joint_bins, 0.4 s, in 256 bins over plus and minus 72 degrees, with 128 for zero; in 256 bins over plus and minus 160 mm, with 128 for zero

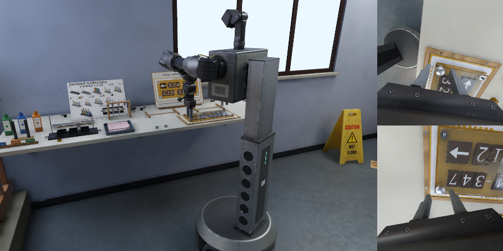R joints 85 62 -105 118 -74 -11 154, 405 -399 72, 0 0 -100, 16 99 0, 43. L joints 95 -8 -122 93 -57 2 -106, 447 -17 56, 1 0 -100, 90 -44 1, 46. Torso joints 807. Base. Camera -792 1357 646, 63 -70 -34, -74 -67 -1

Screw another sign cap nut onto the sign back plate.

139 130 127 133 122 136 125 100 126 145 136 133 119 125 183 106 130 128 128 128
